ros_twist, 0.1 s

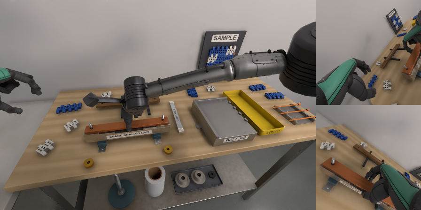R 517 3 921, -1 9 -100, 100 0 -1, 29, tips 15 24 125, 24 68 126, 6 68 125, -10 40 66, -22 39 60. L 533 271 1048, 30 -18 -94, -81 47 -35, 50, tips 15 -14 124, 24 -79 125, 6 -80 126, -10 -40 66, -21 -39 59. Base. Head -12 31. Camera 147 -18 1299, 76 -17 -63, -20 -98 3

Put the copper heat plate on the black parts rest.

right_twist: {linear: {x: 0.000, y: 0.000, z: 0.000}, angular: {x: 0.00, y: 0.00, z: 0.00}}
right_gripper: {position: 0.011}
right_thumb: {thumb_x: 0.020, thumb_y: 0.137, thumb_z: -0.081}
right_index: {index_x: -0.012, index_y: -0.078, index_z: -0.031}
right_middle: {middle_x: 0.000, middle_y: -0.066, middle_z: -0.043}
right_ring: {ring_x: 0.000, ring_y: 0.000, ring_z: 0.000}
right_little: {little_x: 0.000, little_y: 0.000, little_z: 0.000}
left_twist: {linear: {x: 0.000, y: 0.000, z: 0.000}, angular: {x: 0.00, y: 0.00, z: 0.00}}
left_gripper: {position: 0.050}
left_thumb: {thumb_x: 0.000, thumb_y: 0.000, thumb_z: 0.000}
left_index: {index_x: 0.000, index_y: 0.000, index_z: 0.000}
left_middle: {middle_x: 0.000, middle_y: 0.000, middle_z: 0.000}
left_ring: {ring_x: 0.000, ring_y: 0.000, ring_z: 0.000}
left_little: {little_x: 0.000, little_y: 0.000, little_z: 0.000}
cmd_vel: {linear: {x: 0.000, y: 0.000}, angular: {z: 0.00}}
head: {pan: 0.00, tilt: 0.00}
